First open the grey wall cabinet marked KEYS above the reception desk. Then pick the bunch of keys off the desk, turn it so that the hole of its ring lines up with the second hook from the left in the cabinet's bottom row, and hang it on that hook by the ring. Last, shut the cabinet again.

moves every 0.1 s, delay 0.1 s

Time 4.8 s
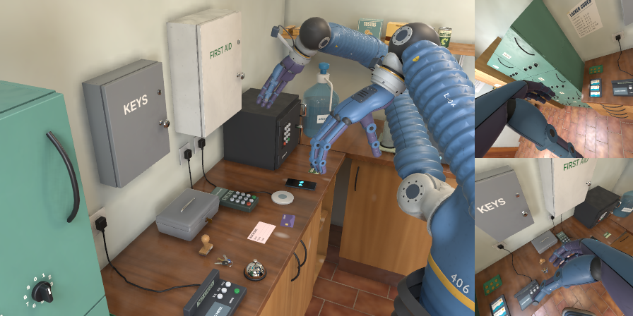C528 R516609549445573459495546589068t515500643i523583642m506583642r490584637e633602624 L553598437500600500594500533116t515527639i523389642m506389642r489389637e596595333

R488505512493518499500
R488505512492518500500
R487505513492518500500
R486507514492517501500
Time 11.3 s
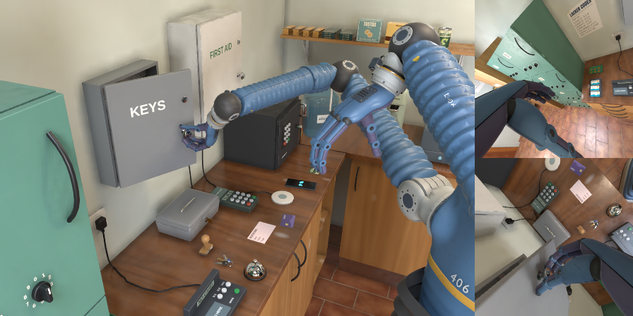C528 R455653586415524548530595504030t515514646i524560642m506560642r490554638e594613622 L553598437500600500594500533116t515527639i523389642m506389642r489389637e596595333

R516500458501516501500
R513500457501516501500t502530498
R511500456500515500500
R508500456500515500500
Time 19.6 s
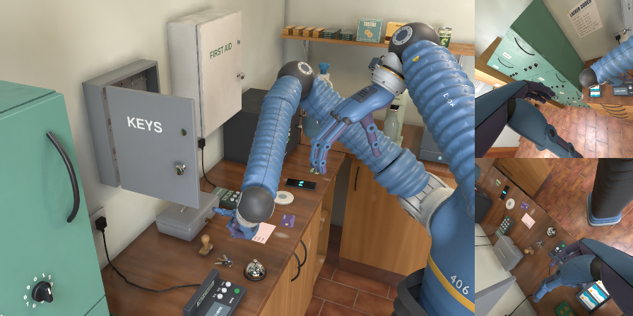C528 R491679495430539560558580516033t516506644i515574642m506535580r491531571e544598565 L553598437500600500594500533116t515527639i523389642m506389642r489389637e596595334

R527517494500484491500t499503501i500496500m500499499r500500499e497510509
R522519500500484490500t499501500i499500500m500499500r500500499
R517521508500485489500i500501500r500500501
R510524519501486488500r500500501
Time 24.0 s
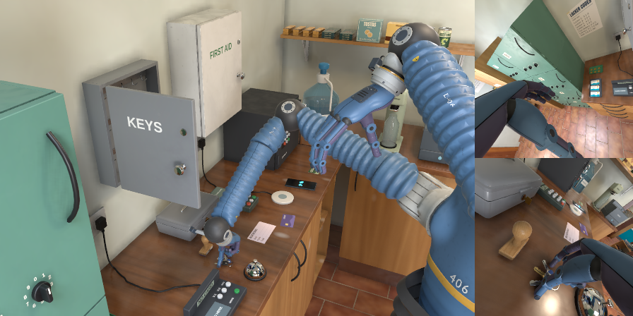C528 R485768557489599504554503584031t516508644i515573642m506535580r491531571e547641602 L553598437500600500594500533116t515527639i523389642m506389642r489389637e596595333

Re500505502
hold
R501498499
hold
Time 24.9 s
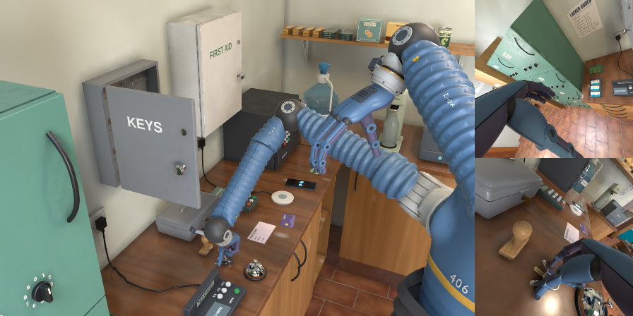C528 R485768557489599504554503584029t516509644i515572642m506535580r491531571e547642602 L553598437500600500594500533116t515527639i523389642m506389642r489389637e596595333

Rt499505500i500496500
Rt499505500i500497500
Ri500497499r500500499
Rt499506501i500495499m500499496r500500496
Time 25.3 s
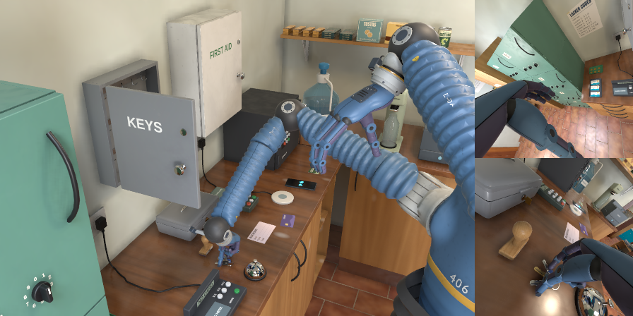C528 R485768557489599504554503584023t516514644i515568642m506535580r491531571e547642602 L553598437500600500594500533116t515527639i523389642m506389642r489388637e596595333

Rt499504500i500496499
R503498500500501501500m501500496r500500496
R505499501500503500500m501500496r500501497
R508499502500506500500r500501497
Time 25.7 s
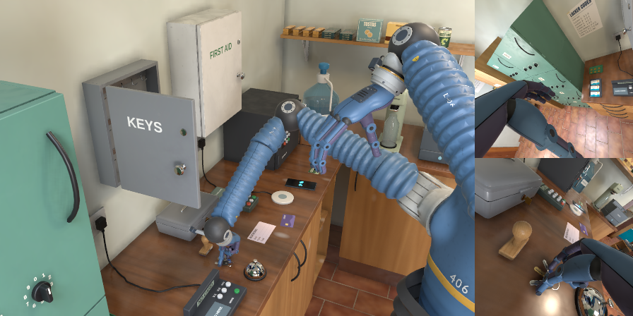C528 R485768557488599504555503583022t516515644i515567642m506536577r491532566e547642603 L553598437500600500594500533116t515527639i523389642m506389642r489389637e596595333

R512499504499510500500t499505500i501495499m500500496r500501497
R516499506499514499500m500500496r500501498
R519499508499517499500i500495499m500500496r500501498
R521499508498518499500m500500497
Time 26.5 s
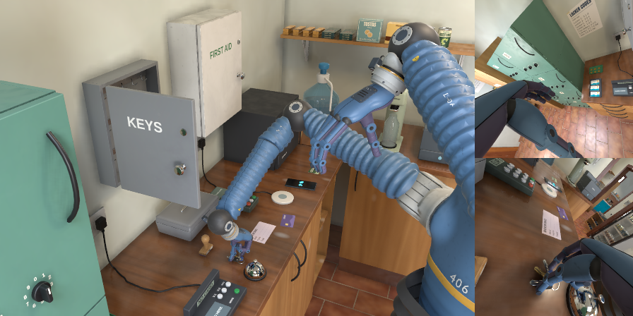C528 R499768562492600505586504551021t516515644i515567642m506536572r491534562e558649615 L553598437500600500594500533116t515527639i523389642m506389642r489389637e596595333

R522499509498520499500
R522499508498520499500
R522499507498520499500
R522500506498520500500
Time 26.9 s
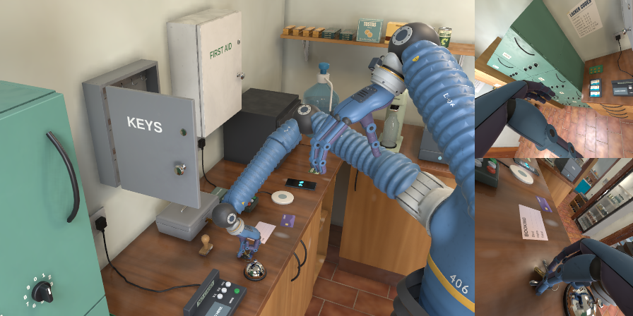C528 R507768566494600504597504525021t516514645i515566642m507536572r491534562e570657624 L553598437500600500594500533116t515527639i523389642m506389642r489389637e596595333

R522499505498519500500
R523499504498519500500
R522499504499520500500
R522500505498520500500e542555517
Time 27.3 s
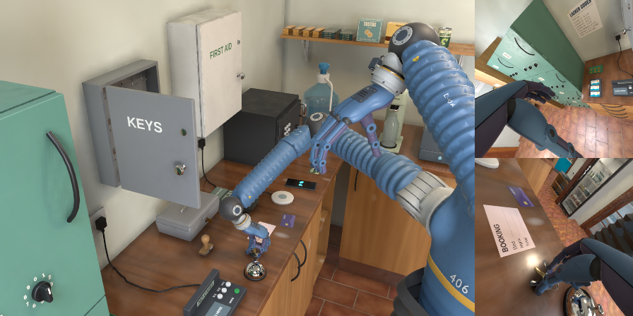C528 R516768568495600503600505497022t516514645i515566642m507535572r491534562e586675634 L553598437500600500594500533116t515527639i523389642m506389642r489388637e596595333

R523500504498520500500e545558513
R523499505498520500500
R522499504499520500500
R522500505499519500500
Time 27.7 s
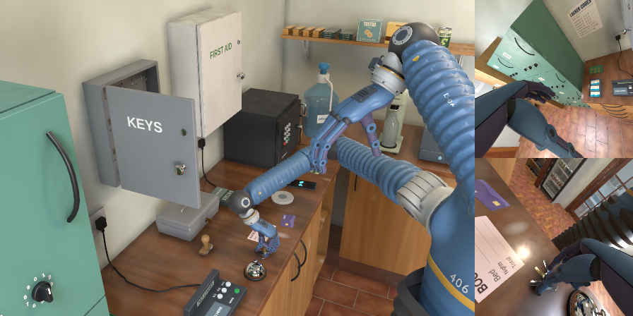C528 R524768570496600502595505468021t516514645i515566642m507535572r491533562e605699638 L553598437500600500594500533116t515527639i523389642m506389642r489389637e596595333

R520500506498519500500
R518499508498520501500
R517500510499520501500
R516500512499520501500
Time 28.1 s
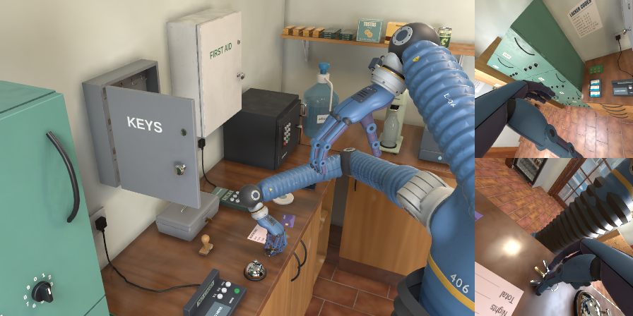C528 R531768573496600501584504446021t516514645i515566642m507535572r491533562e618711637 L553598437500600500594500533116t515527639i523389642m506389642r489389637e596595333

R515500513499519501500
R515500513499519501500
R515499513499520501500
R515500513499520501500
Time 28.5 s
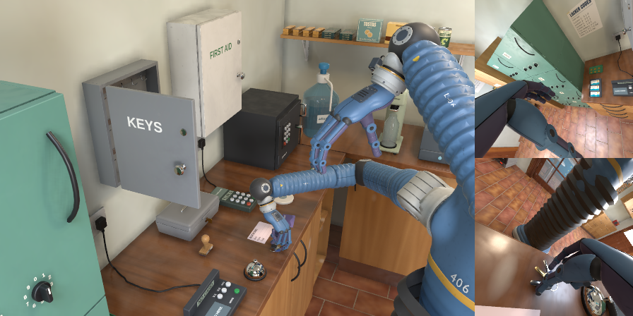C528 R538768579494600501562504422021t516514645i515566642m507535572r491533562e638725634 L553598437500600500594500533116t515527639i523389642m506389642r489388637e596595333

R515500514499519502500
R514500514500519502500
R515500515500520502500
R515500515500520502500e535513489
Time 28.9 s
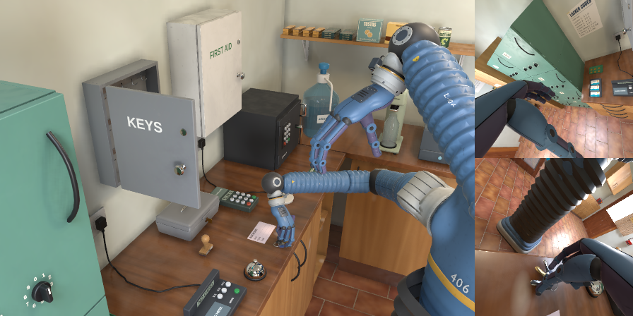C528 R543768585493600501538504407021t516514645i515566642m507535572r491533562e653733629 L553598437500600500594500533116t515527639i523389642m506389642r489389637e596595333

R515500516500519502500
R515500516500519501500
R516500516500519501500
R518500515500517502500
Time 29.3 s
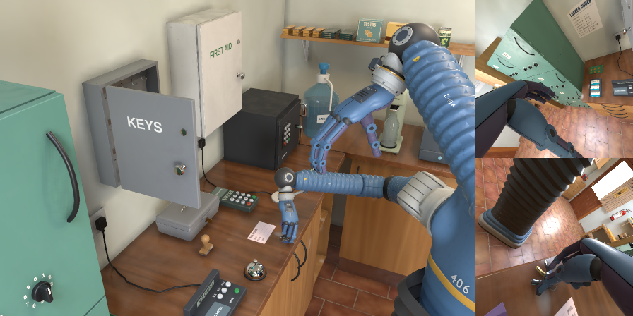C528 R549768591491600503510504401021t516515645i514567642m507535572r491533562e667737624 L553598437500600500594500533116t515527639i523389642m506389642r489389637e596596333

R521500515500515502500
R523500513500513501500
R522500510501509501500
R518500507501506501500
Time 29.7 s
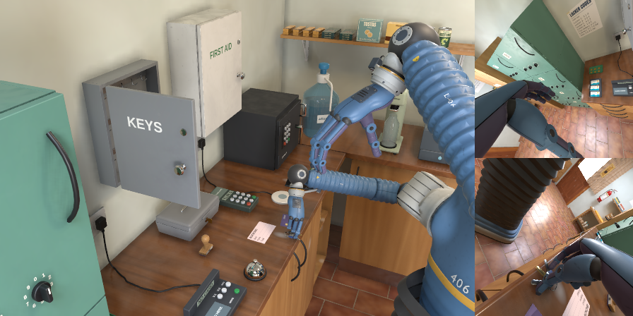C528 R556768597490599504491503400021t516515645i515567642m507535572r491533562e678740619 L553598437500600500594500533116t515527639i523389642m506389642r489389637e596596333

R513500505
R507500503500502500500
hold
hold
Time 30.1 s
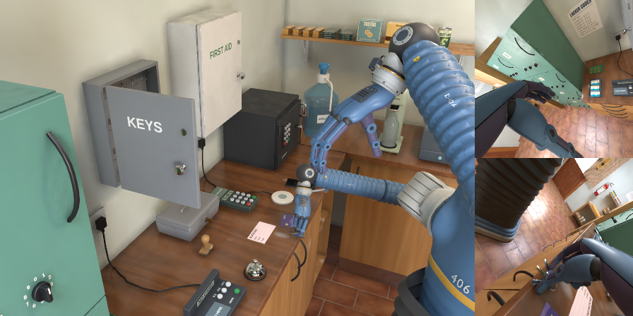C528 R561768599489599505484504401021t516515645i515567642m507536572r491533562e684741615 L553598437500600500594500533116t515527639i523389642m506389642r489388637e596596333

hold
R501498499
hold
hold
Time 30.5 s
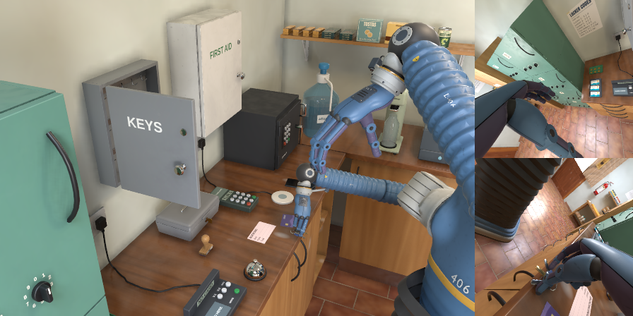C528 R561768599490599505484504401021t516515645i515567642m507536572r491533562e684741615 L553598437500600500594500533116t515527639i523389642m506389642r489389637e596596333

hold
hold
Rt499504500i501496499m500500499
Rt499501500i501499500m500499502r500499503
Rt499497499i500503500m500498505r500499507
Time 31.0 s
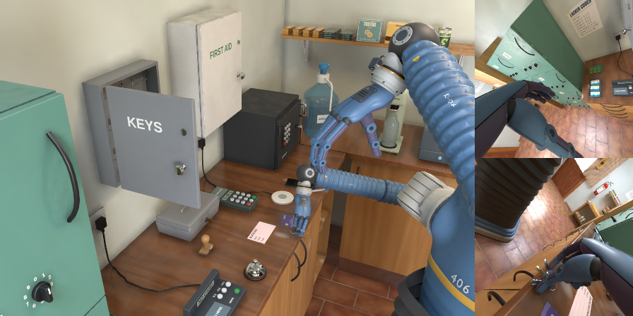C528 R561768599490599505485504401021t516515645i515567642m506536572r491533562e684741615 L553598437500600500594500533116t515527639i523389642m506389642r489388637e596596333

Rt499496499i500505500m500498505r500499507
Ri500506500m500498505r500499505
Ri500503501m500499505
R502497500i500501500m500500503
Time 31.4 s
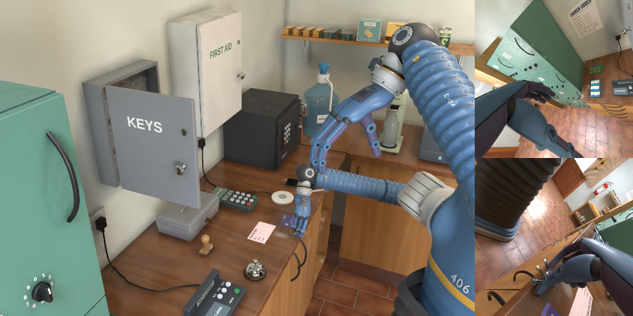C528 R561768599490599505485504401027t516511644i515573642m506534576r491532570e684741615 L553598437500600500594500533116t515527639i523389642m506389642r489389637e596596333

R502495500m501500503r500500501
R502492500501498501500
R502489499502495503500m500500503
R503489498502492505500t498499500
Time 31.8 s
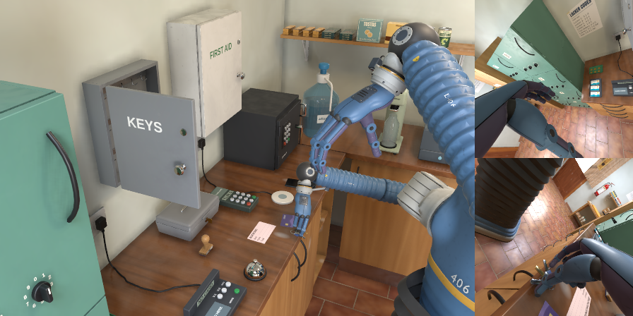C528 R561766600488599506487504401027t517511644i515572642m507534577r491532571e684741616 L553598437500600500594500533116t515527639i523389642m506389642r489389637e596596333

R504492498503488508500
R504495499504485509500
R504497498505484510500
R504497498505484510500
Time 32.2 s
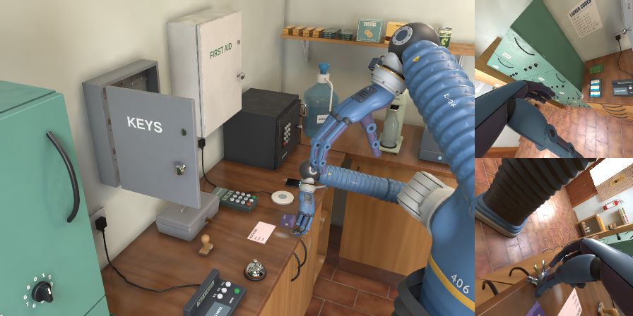C528 R562763599474596508507510401028t516510644i515572642m506534578r491532571e687741615 L553598437500600500594500533116t515527639i523389642m506389642r489388637e596596333

R505497498505485510500
R505497499504485510500
R504498499504484511500
R504498499505484511500
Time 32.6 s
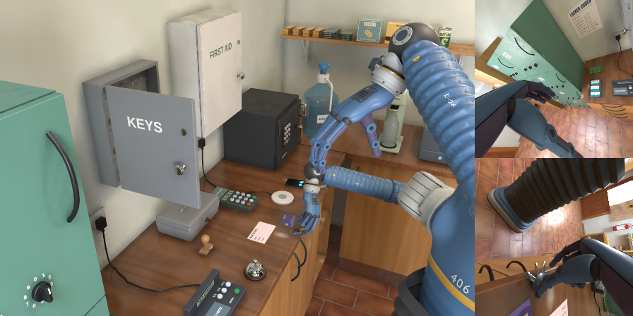C528 R562763598457590506527519406028t516510644i515572642m506534578r491532571e691742612 L553598437500600500594500533116t515527639i523389642m506389642r489388637e596596333

R504497499505484510500
R505497499505484510500
R505498500506485510500
R506499500508486510500
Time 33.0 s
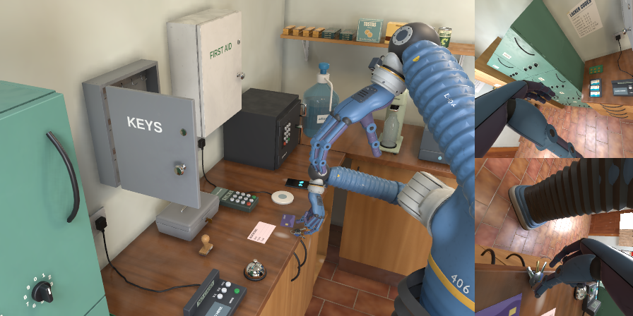C528 R563762598443582501545532416028t516510644i515572642m506534578r491532571e695742609 L553598437500600500594500533116t515527639i523389642m506389642r489389637e596596333

R508500500509487510500
R510501500510487510500
R510501500511488511500e519505483
R510501501511488511500e514520473
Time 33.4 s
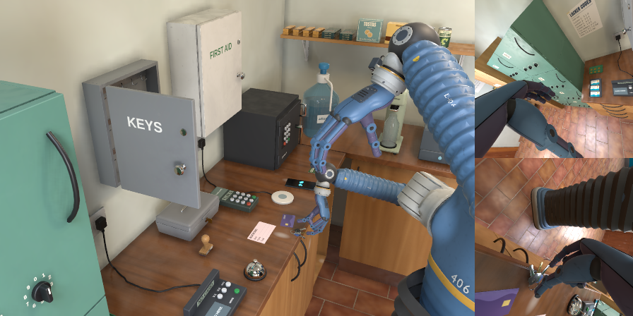C528 R565762599433574500553548430028t516510644i515572642m506534578r491532571e700742605 L553598437500600500594500533116t515527639i523389642m506389642r489389637e596596333

R510501501511488510500e513523470
R509501501511488510500e516513475
R509501501512488510500e521503480
R509502501512488511500e519509474
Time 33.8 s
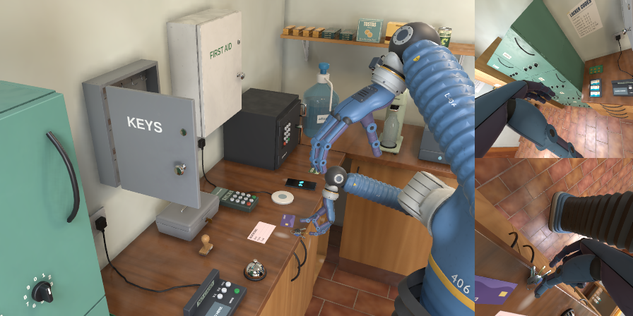C528 R568763599422563498555566449028t516510644i515572642m506534578r491532571e707749595 L553598437500600500594500533116t515527639i523389642m506389642r489388637e596595333

R510501501511488511500e513522464
R509501501511488511500e512519465
R509502501511488510500e516508472
R508502501511489510500e519500477
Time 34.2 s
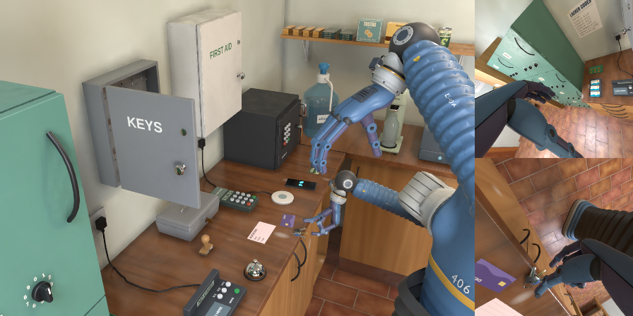C528 R572764600413549491550583474028t516510644i515572642m506534578r491532571e716755579 L553598437500600500594500533116t515527639i523389642m506389642r489389637e596595333

R507504502512489509500e518499478
R505507501512489508500
R503511500513490505500
R501513499512493502500
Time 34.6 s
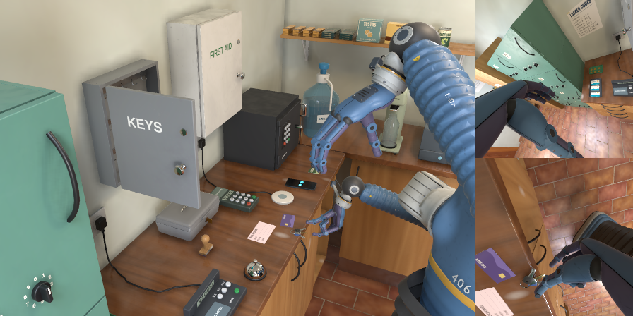C528 R574766600410542486543590494028t516510644i515572642m506534578r491532571e721755573 L553598437500600500594500533116t515527639i523389642m506389642r489389637e596595334

R499510499509496501500
R499506499506498500500
hold
hold
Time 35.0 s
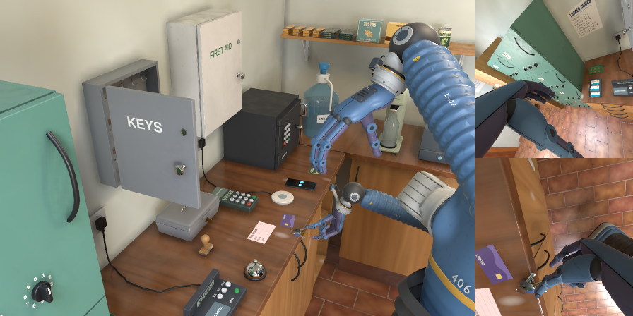C528 R573770600411543485542591507028t516510644i515572642m506534578r491532571e723755570 L553598437500600500594500533116t515527639i523389642m506389642r489389637e596595334

hold
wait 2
R499499499
hold
hold
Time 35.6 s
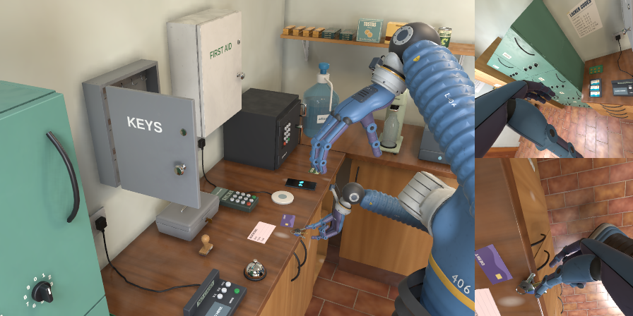C528 R573771600411543485542590507028t516510644i515572642m506534578r491532571e723755570 L553598437500600500594500533116t515527639i523389642m506389642r489389637e596595334

hold
R499498499t499503500i500498500
R497498499t499505500i500496500
R494498499500499501500i500496500
R491497498t499505500i500496500
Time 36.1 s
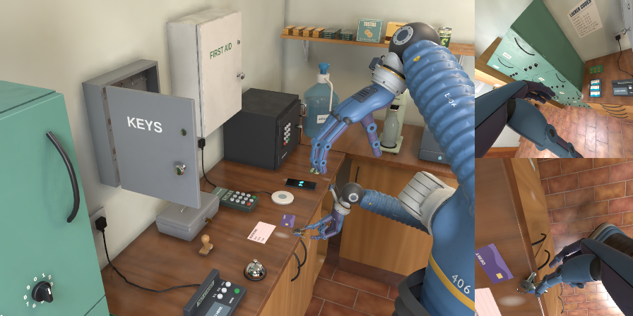C528 R572771600411543485542590507024t516513644i515570642m506535579r491532571e722755571 L553598437500600500594500533116t515527639i523389642m506389642r489389637e596595334

R489497498500499500500t499505500i500496500
R490497498t499505500i500496500
R493498498t499505500i500496500
R495498498t498505500i500496500
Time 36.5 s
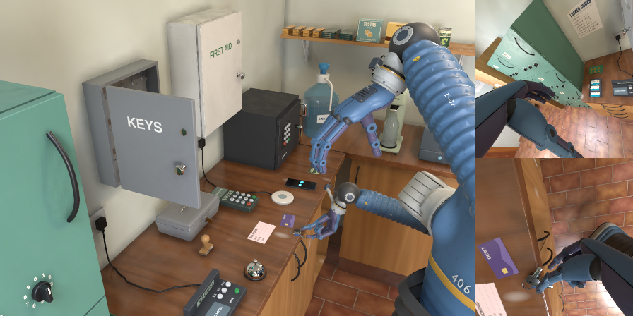C528 R568770599411542484542591508018t517517644i515565642m506535579r491532571e718756574 L553598437500600500594500533116t515527639i523389642m506389642r489388637e596595334

Rt498505500i500496500
Rt499505500i500496500
Rt499505500i500496500
Ri500496500
